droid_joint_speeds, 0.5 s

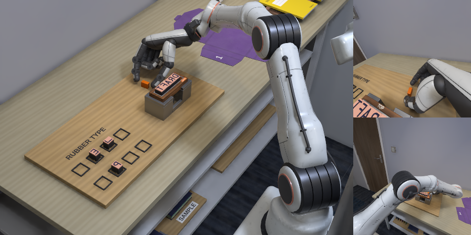R joints 39 43 76 35 82 -82, 680 -214 44, -5 65 -76, 99 10 2, 22, tips 21 36 176, 21 98 178, 9 61 105, -14 57 94, -31 55 85. Torso joints 374. Base. Camera -112 888 1106, 39 -63 -67, -83 -55 4

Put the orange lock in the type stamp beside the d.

[0.00, 0.00, 0.00, 0.00, 0.00, 0.00, 0.89, 0.000, 0.007, 0.000, 0.001, -0.010, 0.000, 0.000, 0.000, 0.000, 0.000, 0.000, 0.000, 0.000, 0.000, 0.000, 0.000, 0.000, 0.000, 0.000]
